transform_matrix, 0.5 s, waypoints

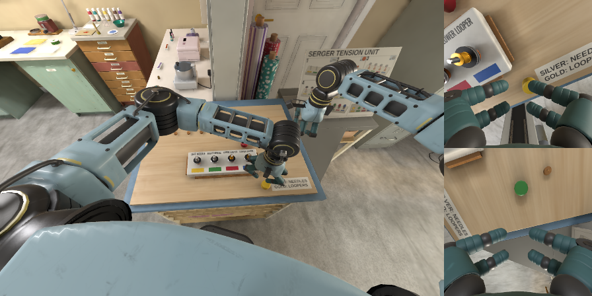R 563 -174 116, 0 0 -100, 100 8 0, 28, tips 19 -22 109, 19 22 109, -19 22 109, -19 -21 109. L 361 -67 61, 0 1 -100, -17 -99 -1, 25, tips 19 21 109, 19 -20 109, -19 -20 109, -19 20 109. Base. Head 15 57. Camera 122 17 560, 53 15 -84, 26 -96 0
right matrix: -0.080 0.997 0.002 0.563 0.997 0.080 -0.001 -0.174 -0.001 0.002 -1.000 0.116; gripper: 0.028; thumb: 0.019 -0.022 0.109; index: 0.019 0.022 0.109; middle: -0.019 0.022 0.109; ring: -0.019 -0.021 0.109
left matrix: 0.985 -0.171 0.004 0.361 -0.171 -0.985 0.007 -0.067 0.003 -0.008 -1.000 0.061; gripper: 0.025; thumb: 0.019 0.021 0.109; index: 0.019 -0.020 0.109; middle: -0.019 -0.020 0.109; ring: -0.019 0.020 0.109
base: 0.000 0.000 0.000
head: 0.266 0.988

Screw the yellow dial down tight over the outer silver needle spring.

right matrix: -0.080 0.997 0.002 0.563 0.997 0.080 -0.002 -0.174 -0.002 0.002 -1.000 0.116; middle: -0.019 0.021 0.109
left matrix: 0.989 0.146 0.006 0.345 0.146 -0.989 -0.001 -0.089 0.005 0.001 -1.000 0.034; middle: -0.019 -0.019 0.108; ring: -0.019 0.019 0.109
